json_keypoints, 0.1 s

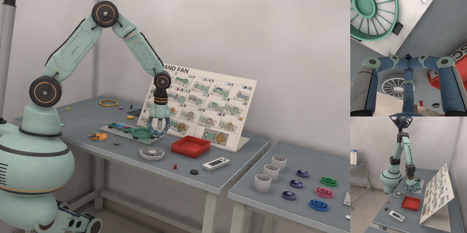R 281 -338 43, 0 -1 -100, 10 -99 1, 0, tips 0 -8 132, 7 4 133, -8 4 132. Base. Camera -1092 -1137 646, 84 44 -30, 49 -87 9
{"arm": {"points": [280.9, -336.3, 162.6, 279.9, -327.5, 42.5, 281.9, -347.8, 42.7], "thumb": [0.0, -7.5, 132.4], "index": [7.4, 3.9, 132.7], "middle": [-7.5, 4.4, 132.2]}, "base": [0.0, 0.0, 0.000]}

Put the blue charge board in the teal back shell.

{"arm": {"points": [284.1, -287.8, 169.1, 283.7, -281.4, 48.8, 286.6, -301.2, 49.4], "thumb": [0.0, -6.4, 131.6], "index": [5.4, 2.9, 131.6], "middle": [-5.5, 3.3, 130.6]}, "base": [0.1, 0.1, 0.000]}
